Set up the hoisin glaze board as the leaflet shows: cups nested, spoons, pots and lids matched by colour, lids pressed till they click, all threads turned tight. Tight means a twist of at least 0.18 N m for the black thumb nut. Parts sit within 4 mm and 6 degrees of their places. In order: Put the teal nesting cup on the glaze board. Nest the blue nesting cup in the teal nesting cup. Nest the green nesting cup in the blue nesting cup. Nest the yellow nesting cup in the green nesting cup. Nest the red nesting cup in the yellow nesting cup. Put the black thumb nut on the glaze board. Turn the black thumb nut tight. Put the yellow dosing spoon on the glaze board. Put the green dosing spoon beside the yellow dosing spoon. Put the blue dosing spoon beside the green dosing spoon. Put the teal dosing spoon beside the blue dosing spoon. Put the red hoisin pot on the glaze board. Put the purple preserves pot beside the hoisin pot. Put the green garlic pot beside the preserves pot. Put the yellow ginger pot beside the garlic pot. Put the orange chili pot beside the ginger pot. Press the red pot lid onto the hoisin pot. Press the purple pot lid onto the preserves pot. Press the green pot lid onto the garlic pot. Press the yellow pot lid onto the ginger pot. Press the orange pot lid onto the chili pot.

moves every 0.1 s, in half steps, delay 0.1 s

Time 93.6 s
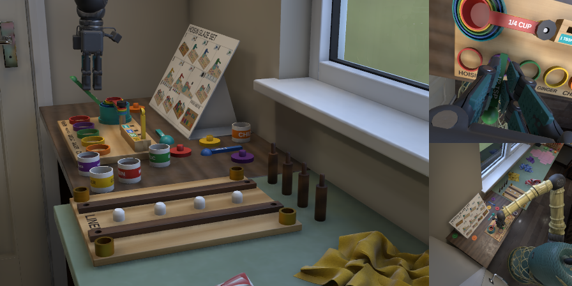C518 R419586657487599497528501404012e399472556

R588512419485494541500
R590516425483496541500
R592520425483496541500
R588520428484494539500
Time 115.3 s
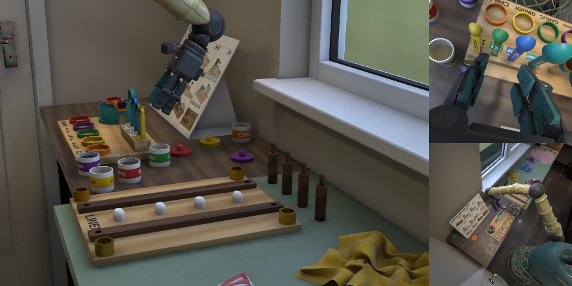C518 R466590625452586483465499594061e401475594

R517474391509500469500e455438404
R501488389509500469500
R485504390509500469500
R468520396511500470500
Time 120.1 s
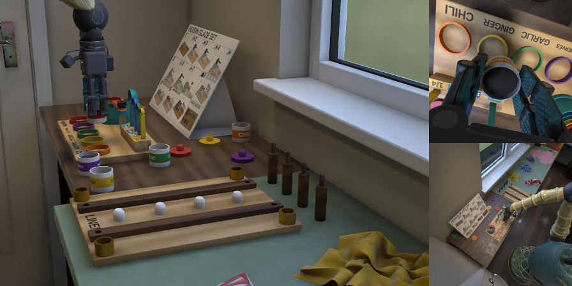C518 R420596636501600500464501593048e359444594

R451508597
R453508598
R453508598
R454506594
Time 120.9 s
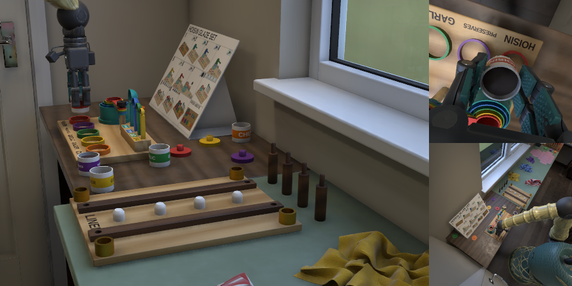C518 R402600674501600500464500593048e349447621

R491508518
R498506506
hold
hold
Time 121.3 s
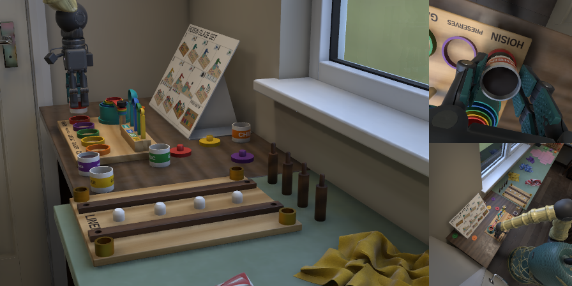C518 R401601676501600501464500593048e350448622

hold
R499508502
R501518503
R502526501
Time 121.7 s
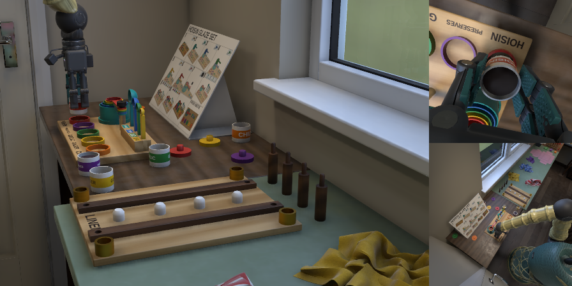C518 R401603677501600501464500593048e351449624

R500530500
R498524499
R500516500
R500508500
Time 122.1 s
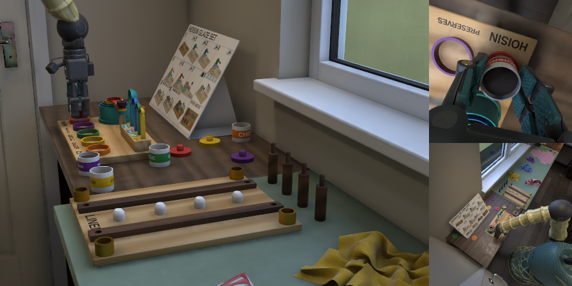C518 R401608677501600501464500593048e354452626

hold
hold
R500500500500500500510
hold
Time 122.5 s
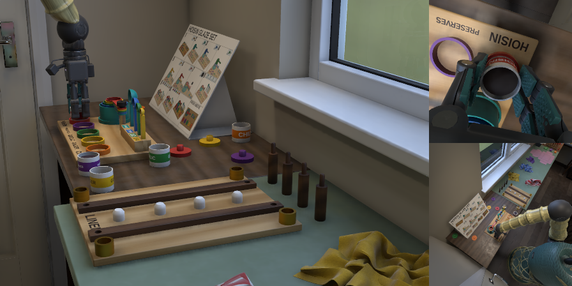C518 R401609677501600501464500593054e354452627

hold
hold
R500494500
R500482500
R501464492500496500500
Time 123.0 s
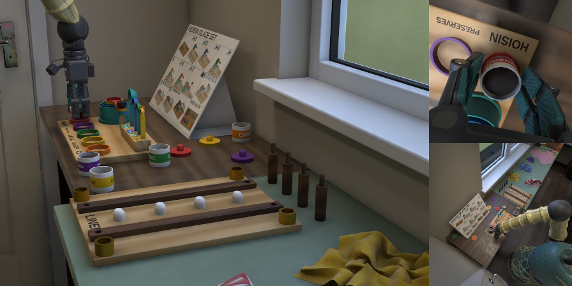C518 R401608676501600501464500593058e353451626

R504446478500490500500
R512450451500480500500
R521476416500464500500
R530498392499454502508
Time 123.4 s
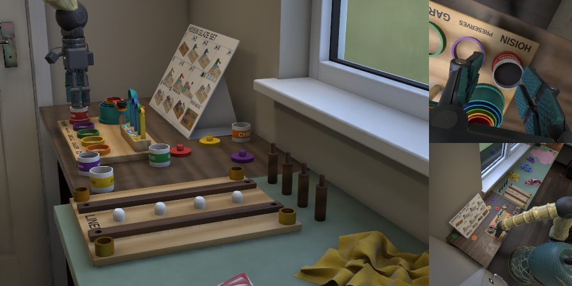C518 R403598669501600501453500588058e353445611

R534510380499450502500e557496387
R533512378498446499500e552500383
R533508378498446499500e541504383
R532504380498448499500
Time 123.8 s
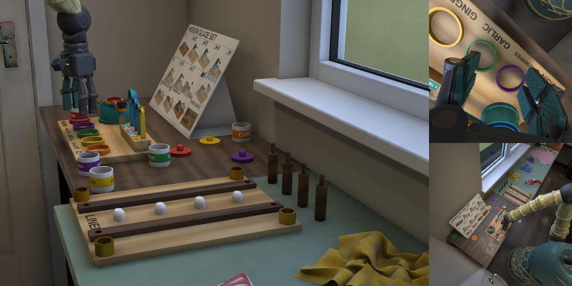C518 R410600642500600501423500564066e364445584

R534504378498448499500
R534502378498446499500
R534502378498446499500
R534502378498448499500
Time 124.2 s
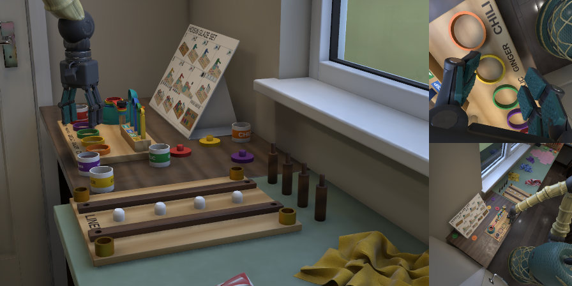C518 R417600616500600501404500528066e369449555

R533500382498450499500
R531500394498454499500e496536379
R526502414496462499500e491528409
R519504439496472499500e491514454
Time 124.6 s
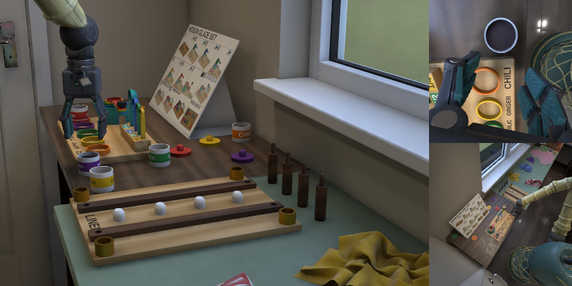C518 R424601591500600502400500492066e368457527

R511506466496484499500e497506486
R504508484498494499500e503502499
R502504494
hold
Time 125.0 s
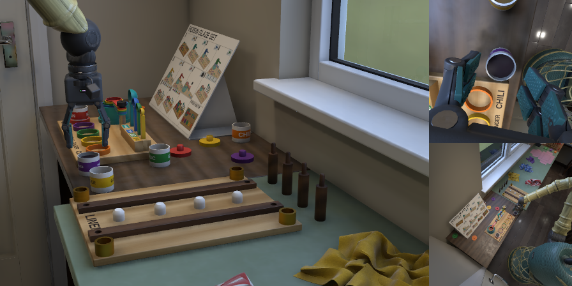C518 R426603584500600501402500481066e368458524

hold
hold
R500500500
R500502500
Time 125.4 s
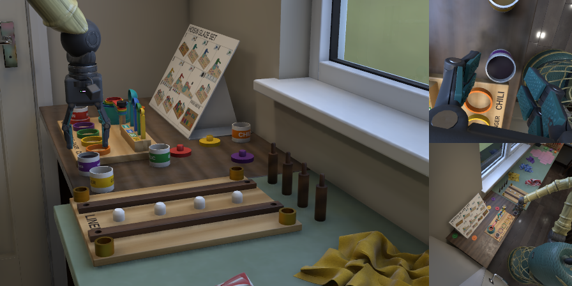C518 R426602584500600500402500481066e368458525

R499512502
R497524501
R500538500
R500546500
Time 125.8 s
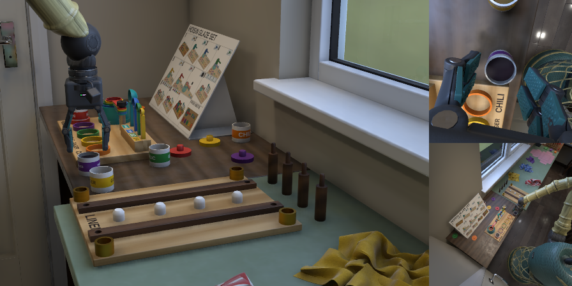C518 R426606584500600500402500481066e371459528

R497540501
R497526501
hold
R500502500500498500477
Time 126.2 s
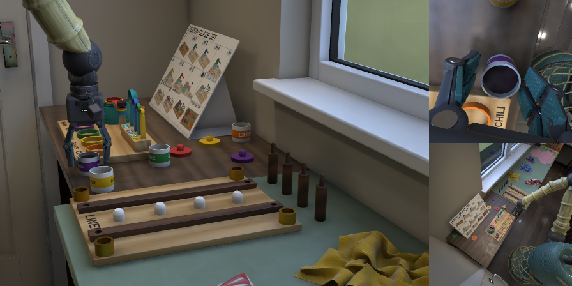C518 R426614584500600500402500481066e376460531

hold
hold
hold
hold
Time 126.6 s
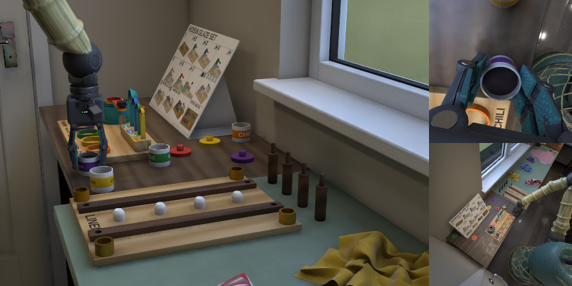C518 R426614584500600500402500481049e376460531

R499498502500500500492
hold
R499490502
R499480504500502500500
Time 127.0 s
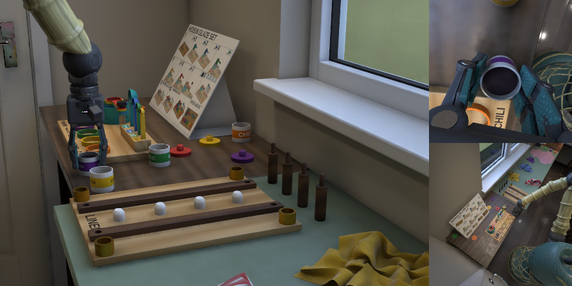C518 R426613584500600500402500481049e376460531

R494466515500508500500
R491456529498516499500
R485450552498528499500e473468537
R482450572500538500500e475466555
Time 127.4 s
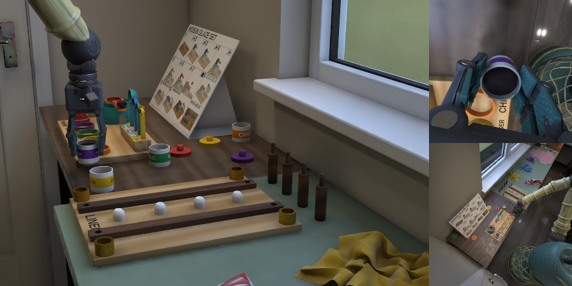C518 R424605591501600500400501493049e370455535

R479456586500546500500
R475466597502552501500
R472480605502554501500
R474492605502556501500
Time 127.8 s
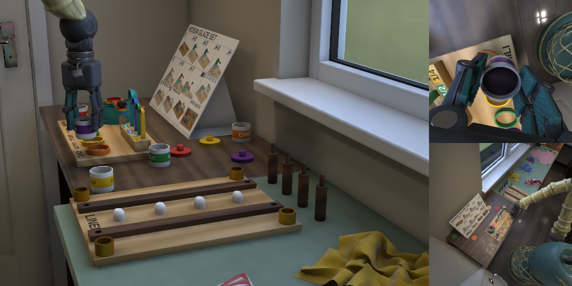C518 R419597611501600500405501531049e365446557

R474500605502556501500
R473504607502556501500
R473504607502556501500
R474504605503556499500
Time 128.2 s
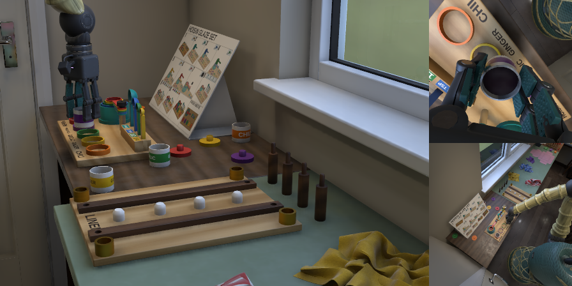C518 R413598635500600500426500568049e361444585

R476504598501554498500
R479502590500548500500
R481502574502540501500
R487504557503532499500
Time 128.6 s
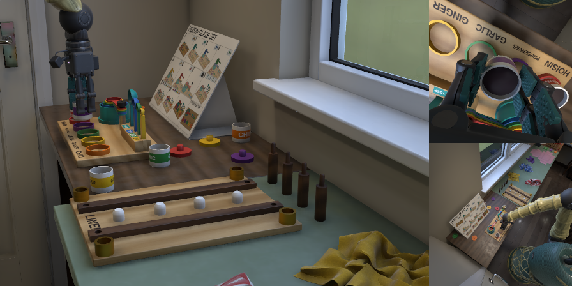C518 R408599654501600500455501589049e354444607

R491506535503520499500
R496508518502508501500
R500506506
hold
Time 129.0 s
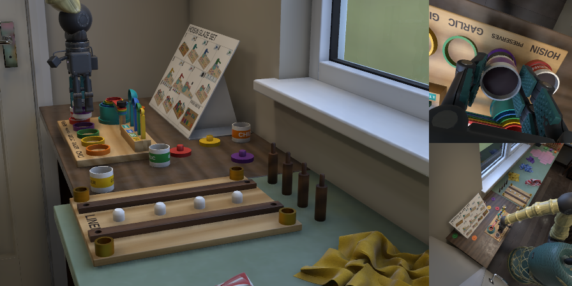C518 R407601659501600501464500593049e353446612

R500500500500500500500
hold
hold
R500508500
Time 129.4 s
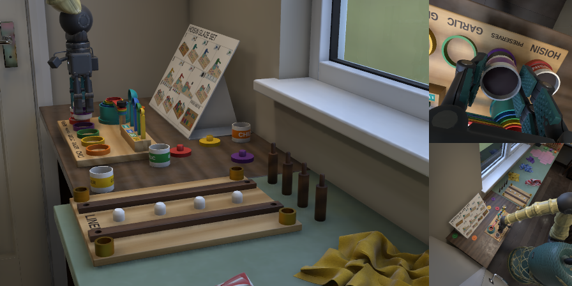C518 R407601659501600501464500593049e354446612

R498518499
R498528499
R500532500
R500526500
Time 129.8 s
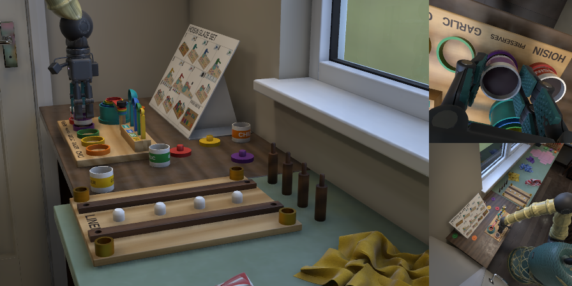C518 R407606659501600501464500593049e357448615

R500516500
R500506500
hold
hold
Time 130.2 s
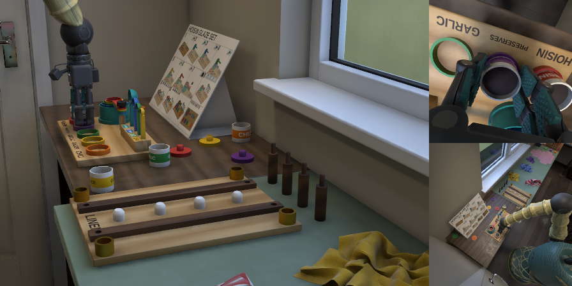C518 R407609659501600501464500593049e358449616

R500502500498500499510
hold
hold
hold
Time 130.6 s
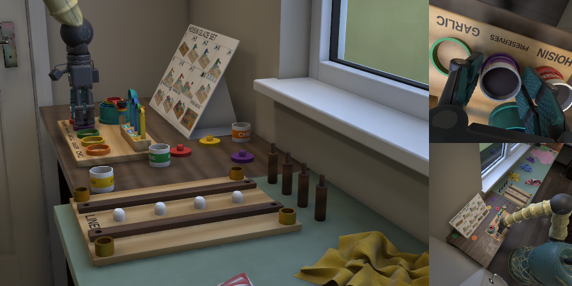C518 R407609659501600500464500593059e358450617

R498494499
R497484501
R501466498
R507446494502496501500
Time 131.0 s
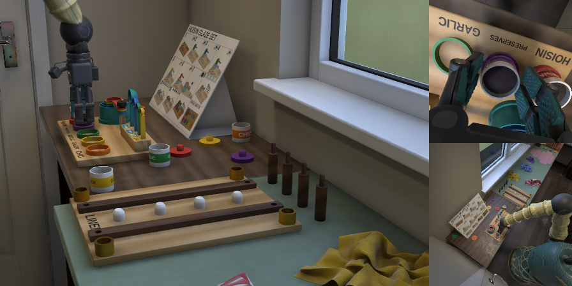C518 R407605659501600500464500593059e356448615

R518432479502486501500
R534426459500472500500e497474409
R551432442500458500507
R566448426500448500500
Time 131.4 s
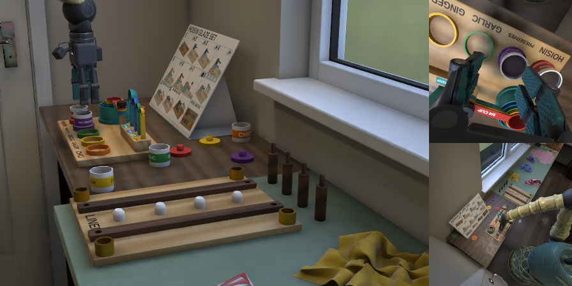C518 R414590651501600501446500584059e355442596

R573460418499442502500
R576464417497440501500
R576470417498438499500
R576478415498438499500
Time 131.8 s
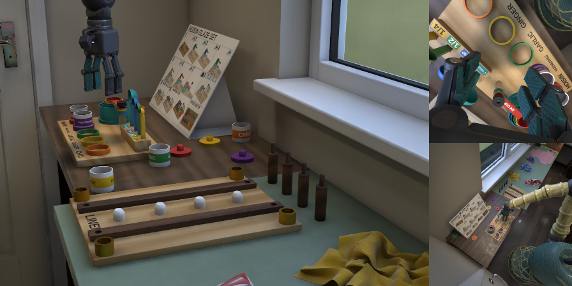C518 R431582632500600501414500551066e365445569

R580494417500438500500
R582514417500438500500
R581534421498438499500
R578548429498442499500e565568424
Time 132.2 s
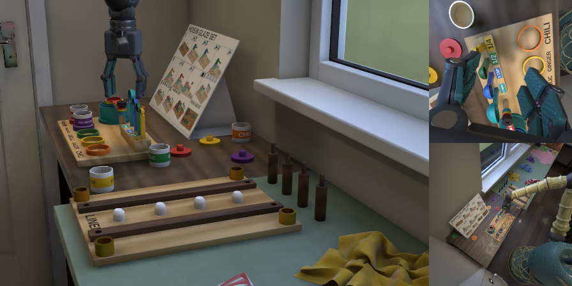C518 R448584614499600501400499507066e378456546

R572554437499448497500e561568433
R566554443499454497500
R551550455498462499500
R535548470500472500500
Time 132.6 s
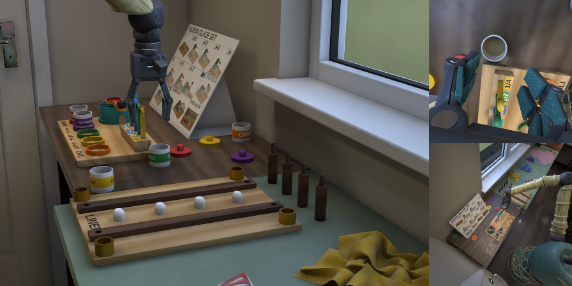C518 R462595601499600500404499472066e390470533

R521542484501484498500
R509532493
R501518498
R497506501
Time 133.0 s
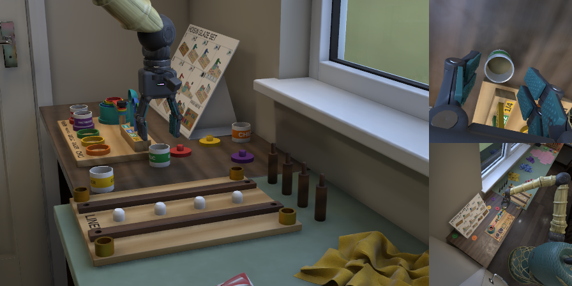C518 R465602598500600500406500465066e394475532

hold
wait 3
R499498502
hold
hold
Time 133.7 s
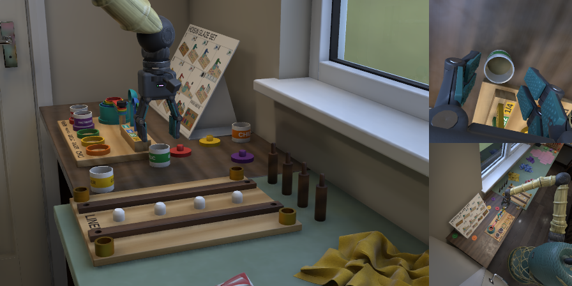C518 R465602599500600500406500465066e394474532

hold
R499512504500498500500
R500524504
R501538503
R499546502
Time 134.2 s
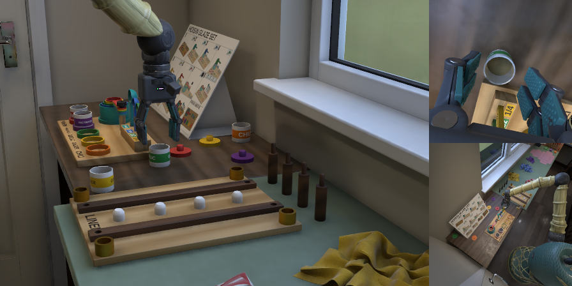C518 R466606599500600500407500464066e396476534

R497540501
R499524502
R500510500
R500502500500500500477
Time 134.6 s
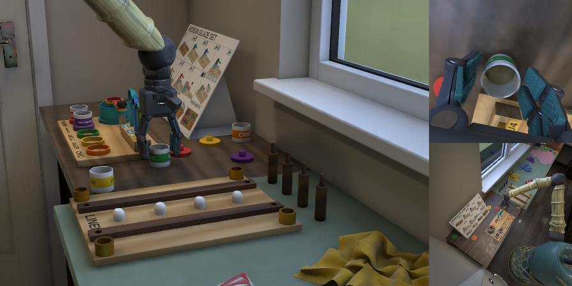C518 R465614599500600500407500464066e399478536

hold
hold
hold
hold
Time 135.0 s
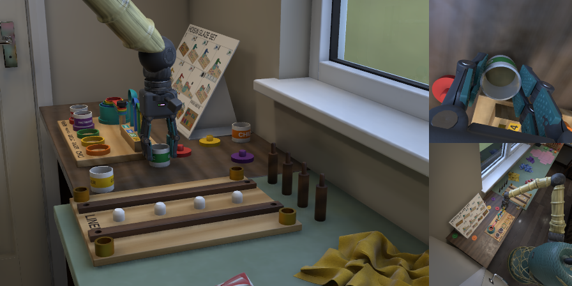C518 R466614599500600500407500464048e399479536

hold
R499496502500500500493
R499490502500500500504
R497478501e491494490
R492460499500502500500e480484486
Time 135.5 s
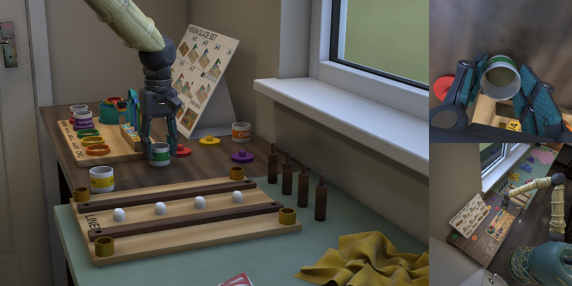C518 R466612599500600500407500464048e398478535

R483446500500508500500e468472488
R461440501498520499500e453456493
R436442500498532499500
R411456503500546500500
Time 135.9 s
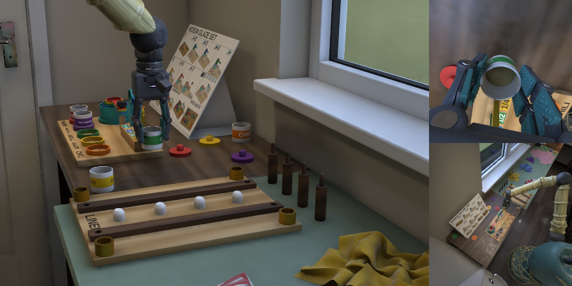C518 R457600599501600500402501478048e388469533

R400472512499556502500
R402484534499564502500
R411494556499570502500
R425500577499572502500
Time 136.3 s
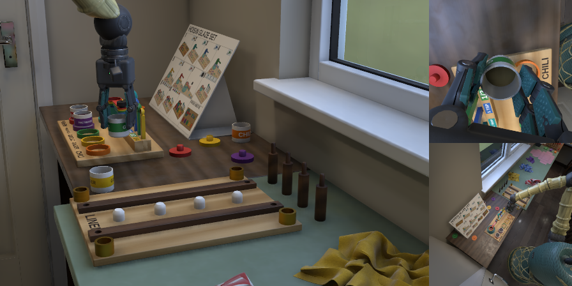C518 R436596606501600500403501526048e374453548

R435506589500570500500
R442508594500570500500
R444508592502568501500
R448508587502562501500e469486608
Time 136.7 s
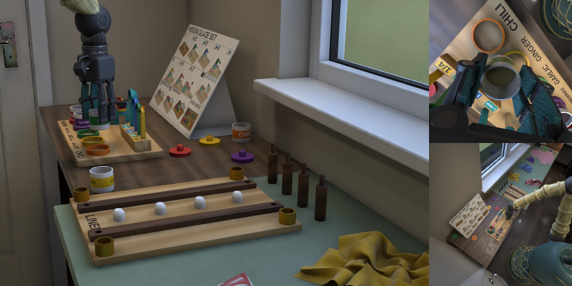C518 R423597626501600500430501571048e366445577

R454508579502556501500e466492596
R463506565502546501500e471496579
R472506552501536498500e478498560
R482510532500522500500e490502539
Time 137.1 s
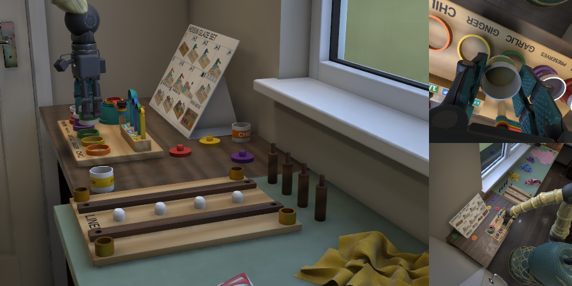C518 R415599640502600500459501591048e359444596

R491512514502512501500e501506522
R498508506
hold
hold
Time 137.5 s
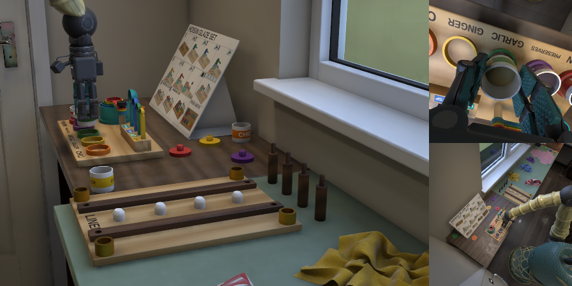C518 R414601642501600501464500593048e359444599

hold
R500508500
R500518500
R502528501
R500532500
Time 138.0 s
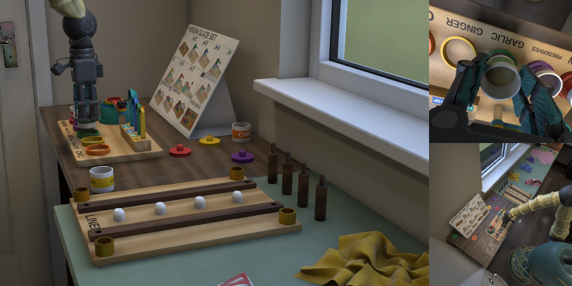C518 R414603642501600500464500593048e361446601

R500526500
R500516500
R497508501
hold
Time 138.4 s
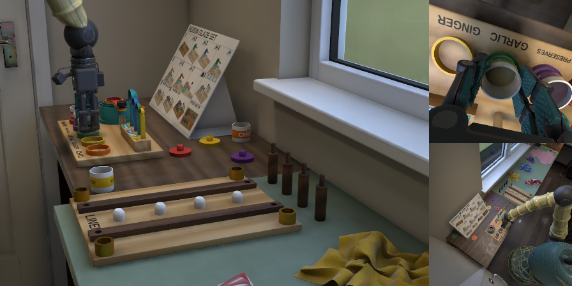C518 R414608642501600501464500593048e364448603

hold
R500500500
hold
hold
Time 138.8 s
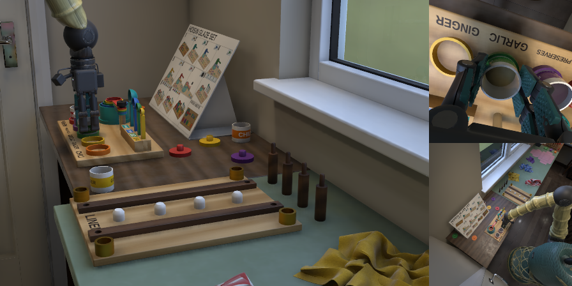C518 R414609642501600501464500593048e364448603

R501500498
hold
hold
R500500500500500500500
hold
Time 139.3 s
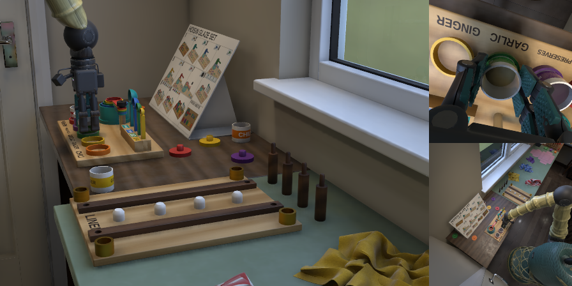C518 R414609642501600501464500593048e364448603

hold
R500502500500500500511
hold
hold
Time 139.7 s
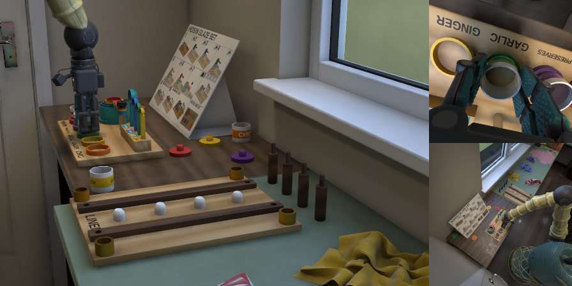C518 R414609642501600501464500593058e365448602

hold
R500492500
R500484500
R500470494
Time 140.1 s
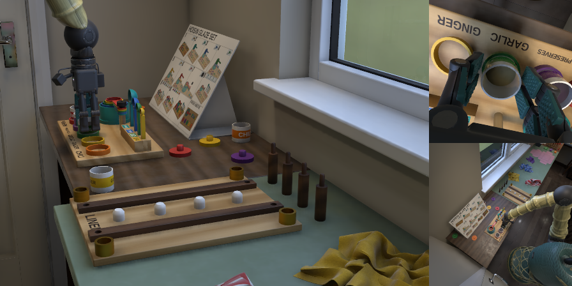C518 R414607642501600501464500593059e364447602

R504454484
R511454459
R519470426
R525490403
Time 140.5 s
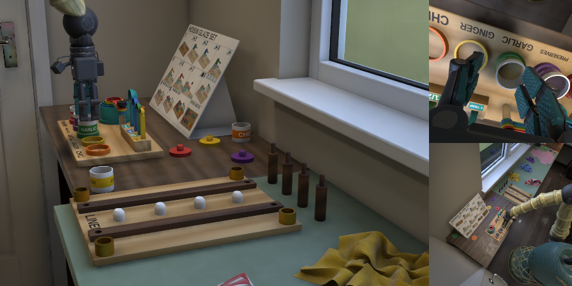C518 R416599632501600501464500593059e359443591

R531502394
R530506392
R528508389497500501500
R530508390
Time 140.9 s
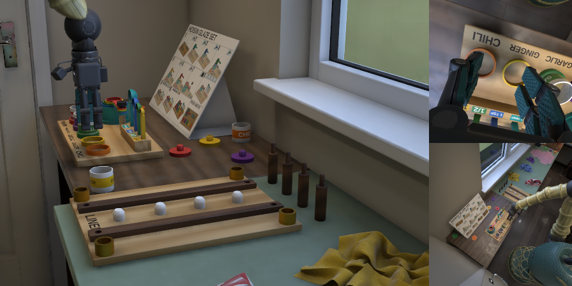C518 R423600608500600501464499593059e362443574

R532508390e512510428
R532506390
R533504388
R534502391
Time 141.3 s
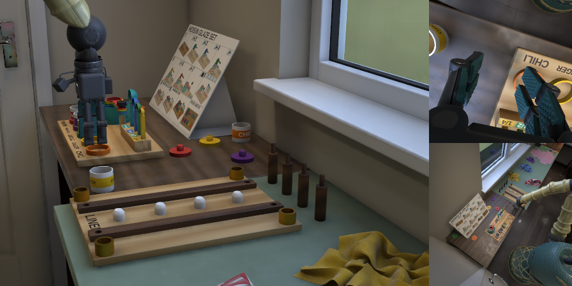C518 R430601584500600501464499593059e364446557

R535500395
R532498407
R527498422
R520502446497500501500
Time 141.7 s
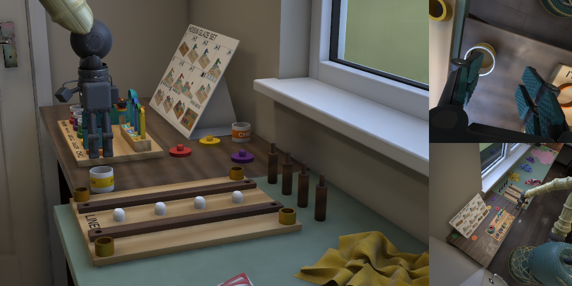C518 R436601563500600501464499593059e364449543

R514506469
R505508487
hold
hold
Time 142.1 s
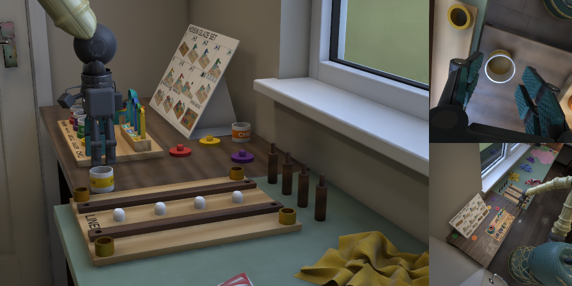C518 R438602558499600500464500593059e366450541

hold
hold
R502512501
R502526501
